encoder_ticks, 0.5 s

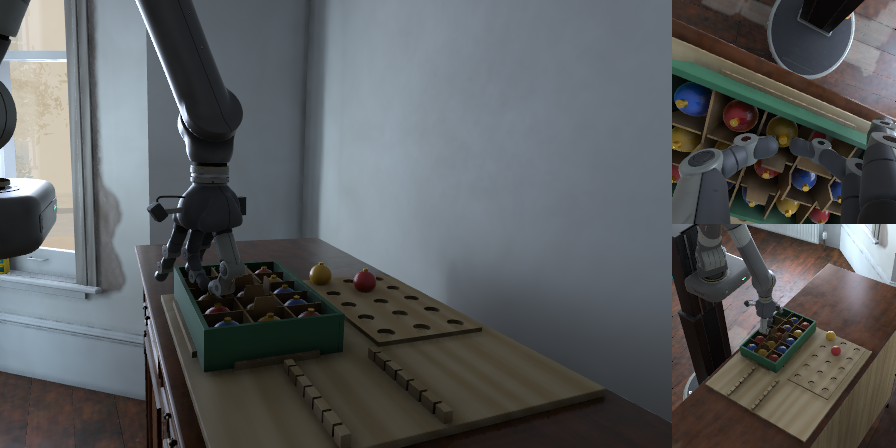R joints 26 18 23 141 -25 27 -105, 397 -26 1023, 0 0 -100, -35 94 0, 13, tips 0 -19 158, 30 115 165, 0 17 160, -30 121 160. Torso joints 904. Base. Camera 261 -821 1277, 40 90 -17, 91 -40 5
2345,2258,2309,3649,1762,2353,858,13,0,-19,158,30,115,165,0,17,160,-30,121,160,904,0,0,2048

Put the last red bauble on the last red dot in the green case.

2380,2209,2349,3635,1800,2420,791,13,0,-19,158,30,125,157,0,17,160,-30,124,157,904,0,0,2048
